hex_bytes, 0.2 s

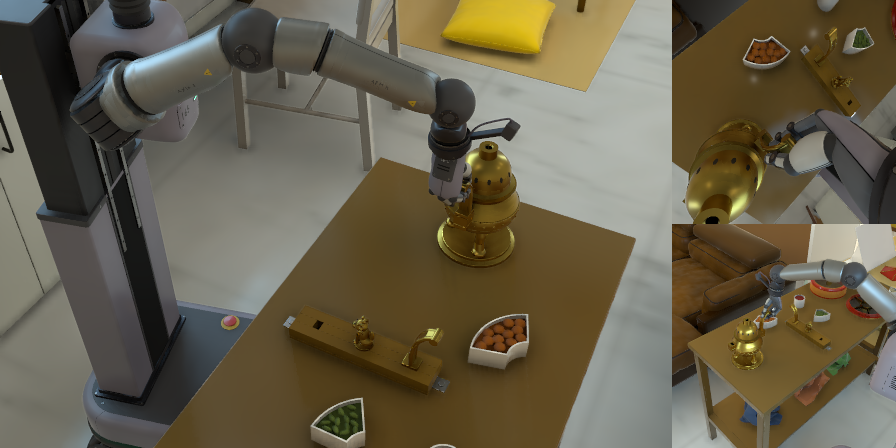R 196 877 1010, 37 72 58, -37 69 -62, 4, tips 14 25 105, 20 41 104, 5 41 102, -8 36 47. Base. Camera 1071, -1 69 73, 100 1 0

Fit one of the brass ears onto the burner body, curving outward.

8047F87FA800800800EAA8017E78037FF831808808836806800800800800800800
